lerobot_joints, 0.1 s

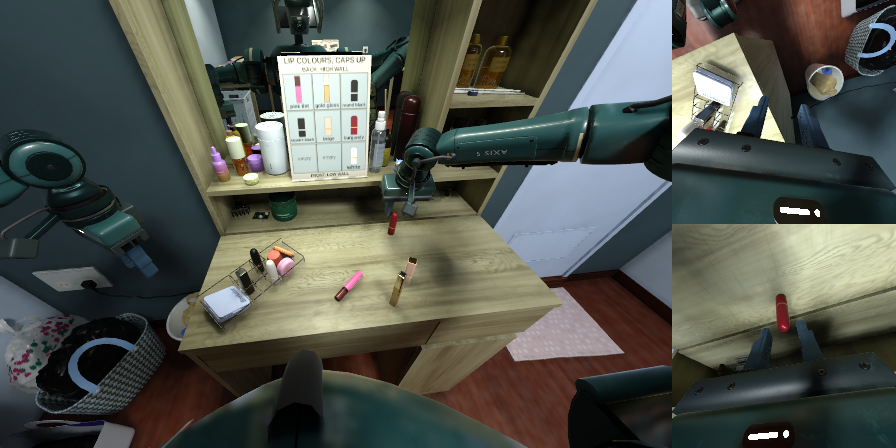R joints 112 39 -124 94 -91 60 -120, 564 -226 846, 33 -3 -94, 9 100 0, 36. L joints 87 68 -80 111 92 -98 11, 417 321 881, 0 0 -100, 52 85 0, 42. Torso joints 277. Base. Head -7 41. Camera 113 -10 1213, 75 -9 -66, -12 -99 0
{"right_j1.pos": 112.2, "right_j2.pos": 39.5, "right_j3.pos": -123.7, "right_j4.pos": 94.1, "right_j5.pos": -91.3, "right_j6.pos": 59.6, "right_j7.pos": -120.4, "right_grip.pos": 32, "left_j1.pos": 87.2, "left_j2.pos": 67.7, "left_j3.pos": -79.7, "left_j4.pos": 110.5, "left_j5.pos": 91.7, "left_j6.pos": -97.6, "left_j7.pos": 11.3, "left_grip.pos": 38, "t1.pos": 277.5, "forward.pos": 0.0, "left.pos": 0.0, "turn_left.pos": 0.0, "pan.pos": -6.8, "tilt.pos": 41.3}

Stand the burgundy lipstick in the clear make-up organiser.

{"right_j1.pos": 110.2, "right_j2.pos": 39.2, "right_j3.pos": -123.9, "right_j4.pos": 93.0, "right_j5.pos": -92.4, "right_j6.pos": 57.8, "right_j7.pos": -120.3, "right_grip.pos": 32, "left_j1.pos": 87.2, "left_j2.pos": 67.7, "left_j3.pos": -79.7, "left_j4.pos": 110.5, "left_j5.pos": 91.7, "left_j6.pos": -97.6, "left_j7.pos": 11.2, "left_grip.pos": 38, "t1.pos": 277.5, "forward.pos": 0.0, "left.pos": 0.0, "turn_left.pos": 0.0, "pan.pos": -6.8, "tilt.pos": 41.3}
